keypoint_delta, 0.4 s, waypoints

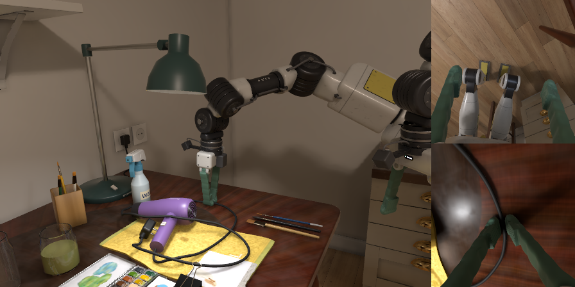R -35 427 900, -7 100 2, 42 2 91, 9. L 364 326 545, 9 100 2, -25 0 97, 124. Camera 441, -1 27 96, 100 4 0

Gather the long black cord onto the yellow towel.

R499503501498499494502500502 L501500500497500500497501500
